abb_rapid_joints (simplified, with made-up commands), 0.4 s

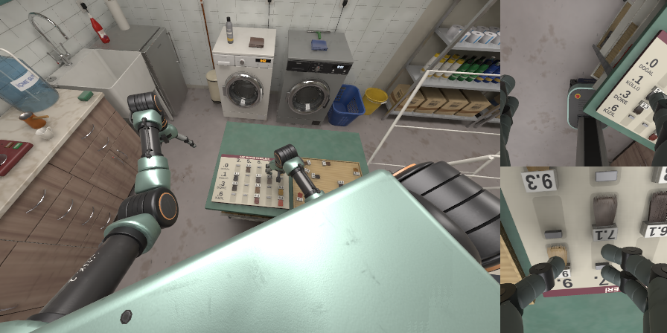R joints -6 11 98 6 -80 -58, 431 -316 68, 20 -8 -98, 50 87 3, 35, tips 0 -28 146, 12 25 147, -12 25 146. L joints 44 -17 60 -13 -105 99, 614 92 252, 0 0 -100, 0 -100 0, 126, tips 0 75 145, 12 -74 147, -12 -74 147. Torso joints 945. Base. Head -24 60. Camera 114 -28 829, 45 -20 -87, -41 -91 0
T_ROB_R: MoveAbsJ [-6.3,11.1,98.0,6.0,-79.8,-58.0], v10, fine, tool0;
T_ROB_R: g_MoveTo 35.4;
T_ROB_R: Set_thumb [0.0,-27.6,146.4];
T_ROB_R: Set_index [11.5,25.0,146.8];
T_ROB_R: Set_middle [-11.5,24.9,146.3];
T_ROB_L: MoveAbsJ [43.8,-16.8,60.5,-12.5,-105.1,98.6], v10, fine, tool0;
T_ROB_L: g_MoveTo 126.1;
T_ROB_L: Set_thumb [0.0,75.1,145.4];
T_ROB_L: Set_index [11.5,-74.1,146.5];
T_ROB_L: Set_middle [-11.5,-74.1,146.5];
Set_torso [944.9];
Set_base [0.0,0.0,0.0];
Set_head [-24.0,60.0];

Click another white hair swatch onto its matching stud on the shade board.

T_ROB_R: MoveAbsJ [-9.5,29.3,96.6,26.0,-80.1,-89.7], v300, fine, tool0;
T_ROB_R: g_MoveTo 34.6;
T_ROB_R: Set_thumb [0.0,-27.0,145.8];
T_ROB_R: Set_index [11.5,25.6,146.8];
T_ROB_R: Set_middle [-11.5,24.6,146.3];
T_ROB_L: MoveAbsJ [43.8,-16.8,60.3,-12.5,-105.0,98.6], v10, fine, tool0;
Set_base [-0.2,0.0,0.0];
